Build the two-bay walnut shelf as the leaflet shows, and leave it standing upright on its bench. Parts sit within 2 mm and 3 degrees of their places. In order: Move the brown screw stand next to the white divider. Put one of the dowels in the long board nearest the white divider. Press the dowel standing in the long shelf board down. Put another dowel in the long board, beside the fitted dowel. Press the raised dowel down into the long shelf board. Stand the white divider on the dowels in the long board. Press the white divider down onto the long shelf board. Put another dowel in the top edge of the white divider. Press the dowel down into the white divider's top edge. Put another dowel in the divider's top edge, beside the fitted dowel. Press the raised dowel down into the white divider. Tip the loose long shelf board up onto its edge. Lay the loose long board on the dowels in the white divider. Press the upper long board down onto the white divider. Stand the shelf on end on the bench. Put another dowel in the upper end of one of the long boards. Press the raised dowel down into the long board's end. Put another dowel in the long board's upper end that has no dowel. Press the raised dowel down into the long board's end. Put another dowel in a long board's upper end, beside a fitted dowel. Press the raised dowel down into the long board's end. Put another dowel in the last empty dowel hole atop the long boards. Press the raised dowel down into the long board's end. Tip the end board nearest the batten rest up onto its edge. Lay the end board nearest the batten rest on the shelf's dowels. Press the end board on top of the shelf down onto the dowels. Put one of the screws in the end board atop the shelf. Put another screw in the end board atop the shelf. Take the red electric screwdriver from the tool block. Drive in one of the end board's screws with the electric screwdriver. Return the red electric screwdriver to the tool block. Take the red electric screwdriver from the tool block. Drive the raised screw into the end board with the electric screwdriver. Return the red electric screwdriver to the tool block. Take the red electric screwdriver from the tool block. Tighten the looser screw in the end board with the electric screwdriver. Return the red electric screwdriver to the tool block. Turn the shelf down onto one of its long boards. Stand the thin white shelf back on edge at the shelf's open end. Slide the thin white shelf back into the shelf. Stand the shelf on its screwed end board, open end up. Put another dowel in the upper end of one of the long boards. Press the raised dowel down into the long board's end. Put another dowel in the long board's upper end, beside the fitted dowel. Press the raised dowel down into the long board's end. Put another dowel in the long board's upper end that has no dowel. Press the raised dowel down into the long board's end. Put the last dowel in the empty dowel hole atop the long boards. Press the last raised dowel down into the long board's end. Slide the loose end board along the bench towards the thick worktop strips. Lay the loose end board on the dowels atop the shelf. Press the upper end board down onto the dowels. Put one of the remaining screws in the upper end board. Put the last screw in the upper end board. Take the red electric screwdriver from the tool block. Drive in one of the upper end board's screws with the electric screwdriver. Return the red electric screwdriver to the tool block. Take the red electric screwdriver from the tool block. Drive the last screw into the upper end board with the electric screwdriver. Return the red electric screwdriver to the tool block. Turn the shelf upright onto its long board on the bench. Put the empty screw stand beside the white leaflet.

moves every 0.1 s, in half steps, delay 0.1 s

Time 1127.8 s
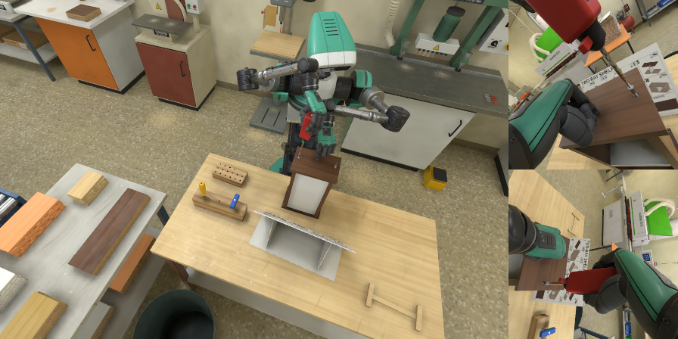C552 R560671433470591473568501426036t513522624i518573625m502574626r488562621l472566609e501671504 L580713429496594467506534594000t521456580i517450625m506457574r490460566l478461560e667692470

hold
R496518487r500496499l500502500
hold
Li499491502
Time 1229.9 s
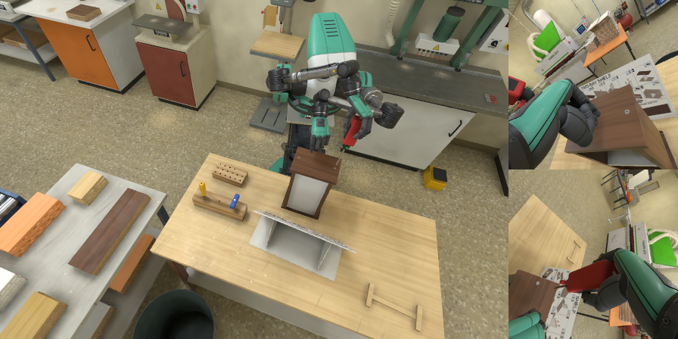C552 R597663418478592468582500443034t517525624i522578626m504568624r488565621l472569609e535662495 L572703432498595469506531595000t521456580i518452625m506457574r490460566l478461560e657686470

L500500500
hold
Rt497514496r500499500
hold
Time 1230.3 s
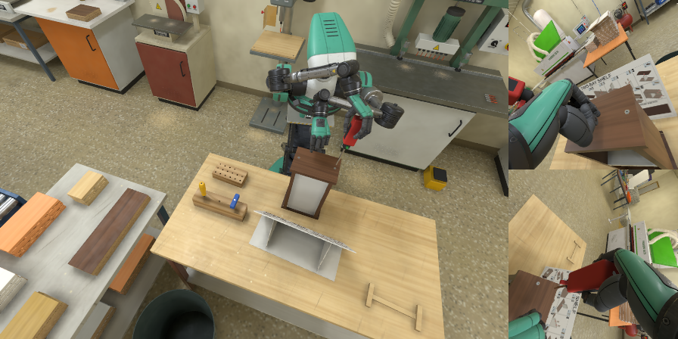C552 R597663418478592468582500443034t517525624i522578626m504568624r488565621l472569609e535662495 L572703432498595469506531595000t521456580i518452625m506457574r490460566l478461560e657686470

B500496500
B501485501
Rr500501500 B502471502
B503464502
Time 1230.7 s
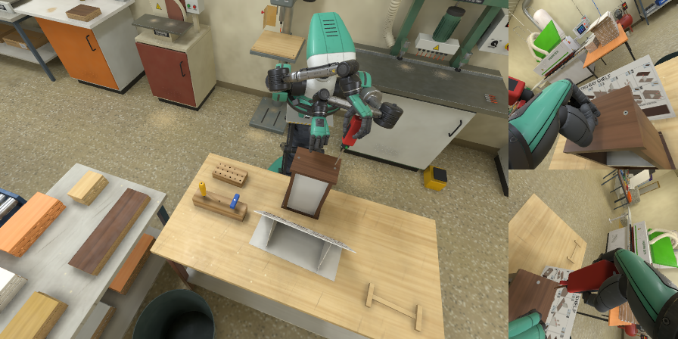C552 R594663419477592468582501443033t516525624i522578626m504568624r488565621l472569609e530662495 L568703432497595469505531595000t521456580i518452625m506457574r490460566l478461560e652686470

B503467501
B502479500
hold
hold
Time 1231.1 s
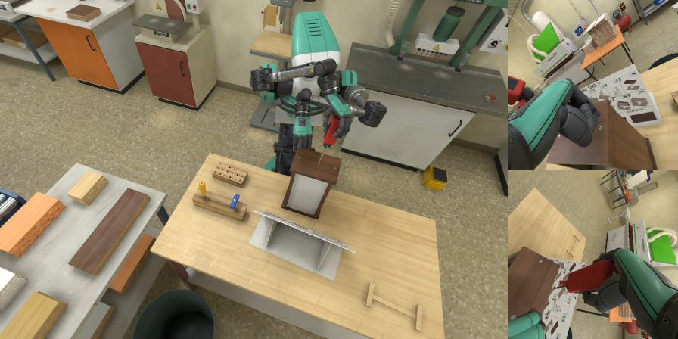C552 R579663419479592468582499443033t515525624i522578626m504568624r488565621l472569609e520662495 L554703432499595469506531595000t521456580i518452625m506457574r490460566l478461560e642686471

hold
hold
hold
hold
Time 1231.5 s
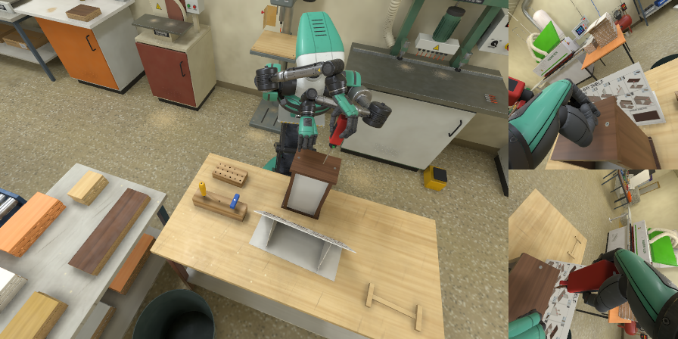C552 R582663419478592467582500443033t515525624i522578626m504568624r488565621l472569609e520662495 L557703432498595469505531595000t521456580i518452625m506457574r490460566l478461560e643686471

hold
hold
hold
hold
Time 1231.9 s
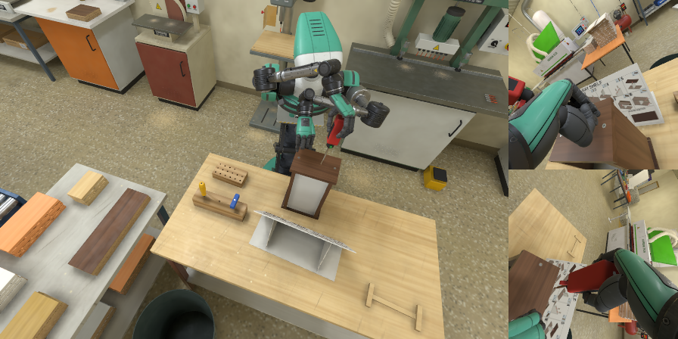C552 R583663419478592467583500443033t515525624i522578626m504568624r488565621l472569609e520662495 L557703432498595469505531595000t521456580i518452625m506457574r490460566l478461560e642686471

R468496498502502498500
R439496492
R417498487503502496500
R411498486504504497500
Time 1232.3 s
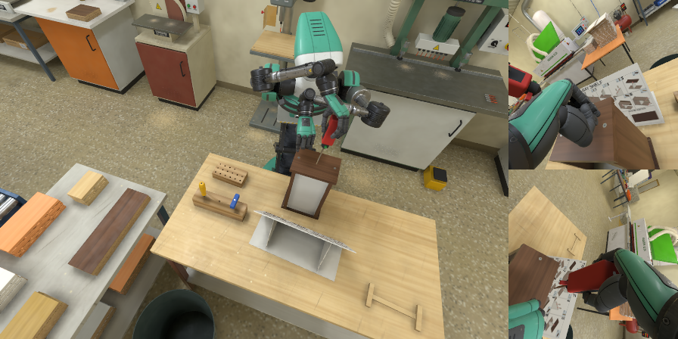C552 R572663417479593469582500443033t515525624i522578626m504568624r488565621l472569609e514663495 L557703432498595469505531595000t521456580i518452625m506457574r490460566l478461560e642686471

R407498486504504497500
R409496488504504497500e454506510
R409498490504504497500e458506511
R406496492504504497500e462506511
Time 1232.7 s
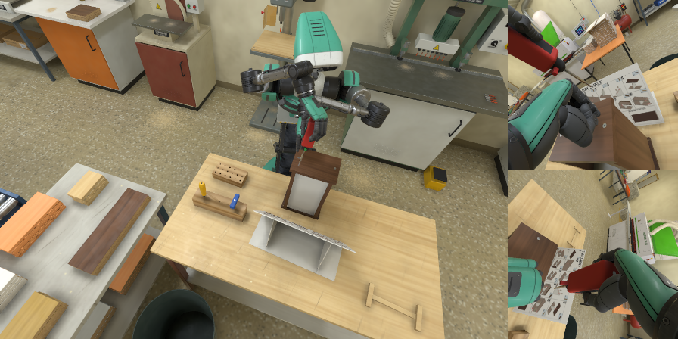C552 R552663415480594472580499440033t515525624i522578626m504568624r488565621l472569609e504665497 L557703432498595469505531595000t521456580i518452625m506457574r490460566l478461560e642686471

R406498494506504497500t500514497m501503501r500499500
R408496494504504497500
R408496496504504497500
R406496498504504499500
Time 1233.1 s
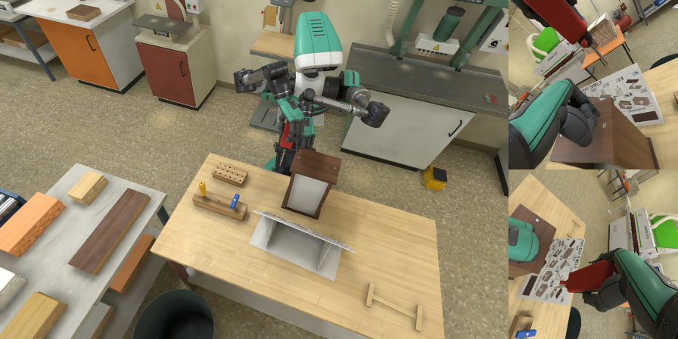C552 R532663413482595476578499438033t515525624i522578626m504568624r488565621l472569609e497667498 L557703432498595469505531595000t521456580i518452625m506457574r490460566l478461560e642686471

R407496500504504499500
R407498500504504497500
R407498500504504497500
R407500500504504497500
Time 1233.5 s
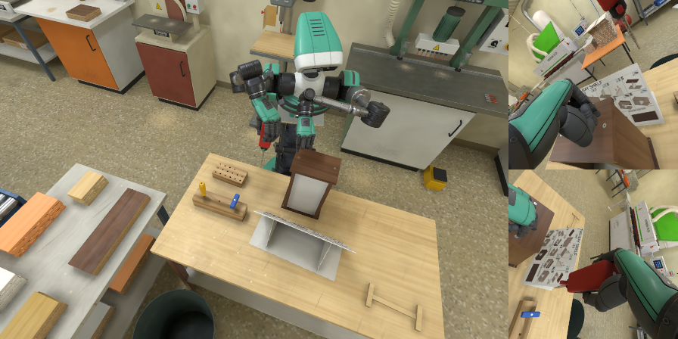C552 R512663413484597480576499436033t515525624i522578626m504568624r488565621l472569609e494668500 L557703432498595469505531595000t521456580i518452625m506457574r490460566l478461560e642686471

R409504498504504497500
R409510498504504497500
R413522501504504499500
R421536502502504498500
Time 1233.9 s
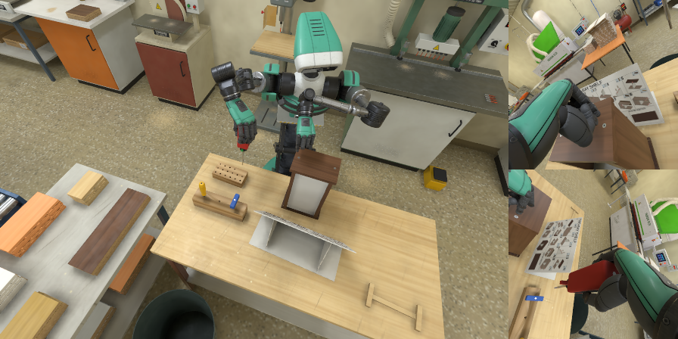C552 R493666413486598483575499434033t515525624i522578626m504568624r488565621l472569609e496667499 L557703432498595469505531595000t521456580i518452625m506457574r490460566l478461560e642686471

R429554501502504498500
R437566502502502498500e438542514
R447574501504502499500e435548522
R457580502e439552522
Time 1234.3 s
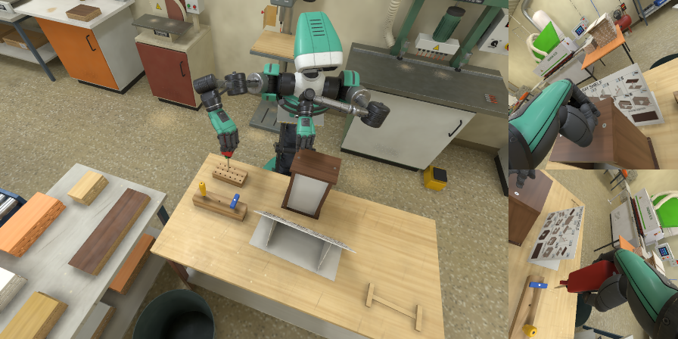C552 R479680413487598486573500432033t515525624i522578626m504568624r488565621l472569609e485675501 L557703432498595469506531595000t521456580i518452625m506457574r490460566l478461560e642685471

R469582502502502498500
R473590503503502496500
R476582501501502496500
R475586503503502496500
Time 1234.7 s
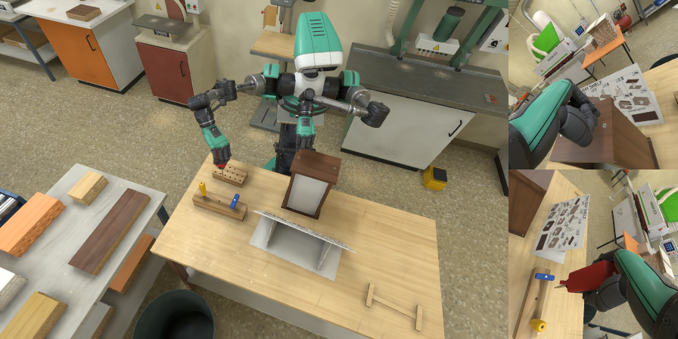C552 R473699413488598487572500431033t515525624i522578626m504568624r488565621l472569609e474687506 L557703432498595469505531595000t521456580i518452625m506457574r490460566l478461560e642686471

R475586505
R477586503500502498500e473540523
R477586503500502498500e475532521
R480582501502502498500
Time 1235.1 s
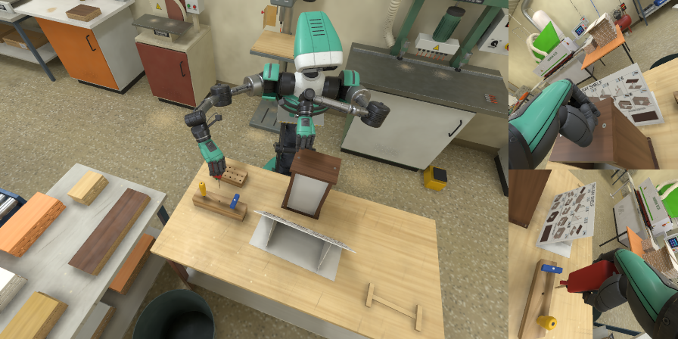C552 R467718413489599488571499430033t515525624i522578626m504568624r488565621l472569609e468695511 L557703432498595469505531595000t521456580i518452625m506457574r490460566l478461560e642685471

R486576502
R492562501
R496556503
R500546502
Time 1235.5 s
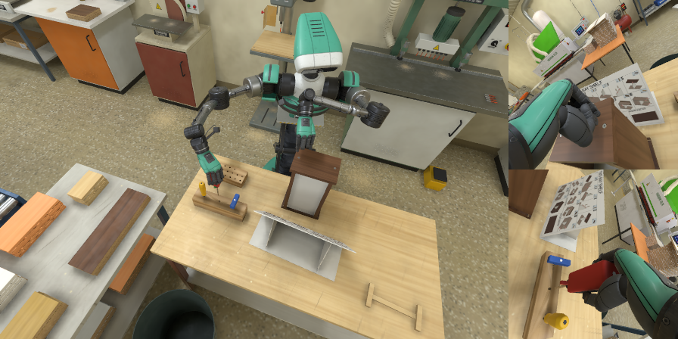C552 R465733413490599490571500430033t515525624i522578626m504568624r488564621l472569609e466702513 L557703432498595469505531595000t521456580i518452625m506457574r490460566l478461560e642686471

R502526502
Rt501514496i497481496r500501500
hold
hold
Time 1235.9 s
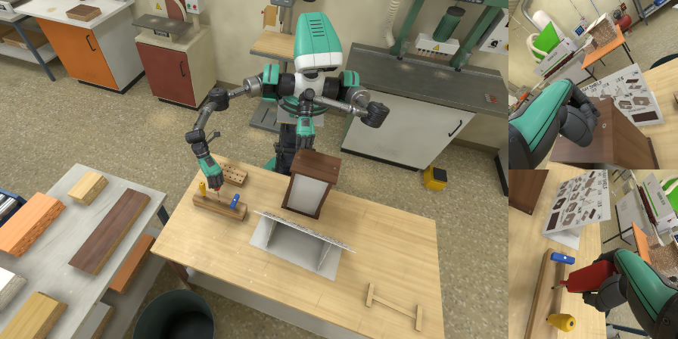C552 R465737413490599490571500430033t516525624i522578626m504568624r488565621l472569609e465704514 L557703432498595469505531595000t521456580i518452625m506457574r490460566l478461560e642686471

R500496500500500498500
R502498500
R504508503498500502500
R505516505496500503500
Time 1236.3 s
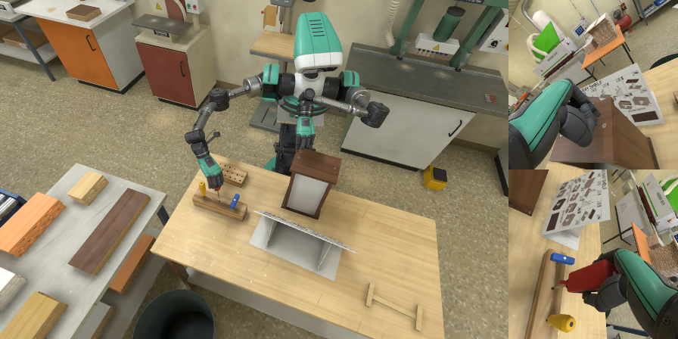C552 R465738413490599489571499430033t516525624i522578626m504568624r488565621l472569609e465704514 L557703432498595469505531595000t521456580i518452625m506457574r490460566l478461560e642686471

R505520505496500501500
R505518505496500501500
R504514503
R502510500
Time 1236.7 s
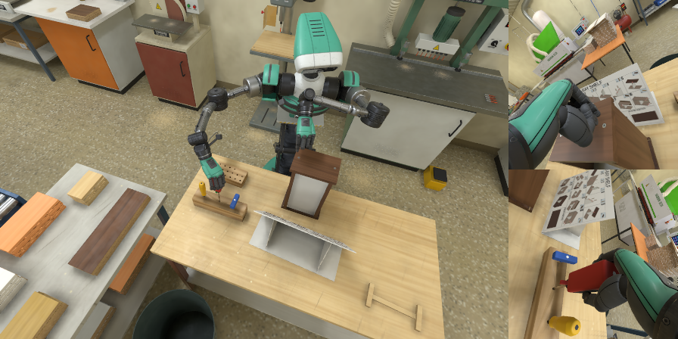C552 R466742414488598486571499430033t516525624i522578626m504568624r488565621l472569609e463706517 L557703432498595469505531595000t521456580i518452625m506457574r490460566l478461560e642686471

R502508500
R502510502
R500512502
R500512502
